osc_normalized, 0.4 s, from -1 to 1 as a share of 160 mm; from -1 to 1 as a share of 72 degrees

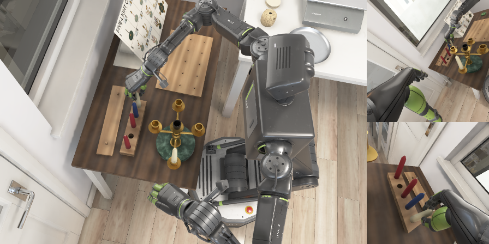R 521 -175 128, 1 0 -100, 90 44 1, 13, tips 15 32 125, 24 61 126, 6 60 125, -10 40 66, -21 39 60. L 361 324 399, 0 0 -100, -76 64 0, 96, tips 15 12 123, 21 -106 124, 4 -106 125, -13 -107 122, -28 -104 102. Base. Camera 382 533 1448, -4 -41 -91, -100 -1 5

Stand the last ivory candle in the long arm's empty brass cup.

[0.000, 0.000, 0.000, 0.000, 0.000, 0.000, 1.00, 0.005, 0.052, -0.022, -0.004, -0.024, -0.007, 0.000, -0.006, -0.009, 0.000, 0.000, -0.020, 0.002, 0.000, -0.019, 0.000, 0.000, 0.000, 0.000, 0.000, 0.000, -1.00, 0.000, 0.000, 0.000, 0.000, 0.000, 0.000, 0.000, 0.000, 0.000, 0.000, 0.000, 0.000, 0.000, 0.000, 0.000, 0.000, 0.000, 0.000]
